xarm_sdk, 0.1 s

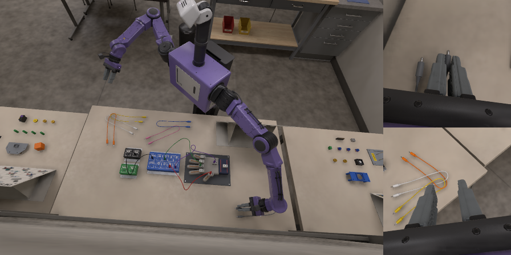R 432 -409 1057, 70 15 -70, 21 -98 -1, 34. L 338 689 843, 55 -46 -69, -66 -75 -3, 10. Base. Camera 643 507 1960, -36 -30 -88, -72 69 6
right.set_servo_cartesian([432.0, -408.7, 1057.4, -179.5, -45.5, 11.6])
right.set_gripper_position(311)
left.set_servo_cartesian([337.9, 688.6, 843.1, -177.9, -46.1, -42.8])
left.set_gripper_position(92)
base.move(0.0, 0.0, 0.0)

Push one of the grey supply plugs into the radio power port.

right.set_servo_cartesian([432.6, -409.0, 1057.1, -179.5, -45.4, 11.6])
left.set_servo_cartesian([359.0, 669.9, 870.2, -171.4, -45.5, -51.8])
left.set_gripper_position(1)
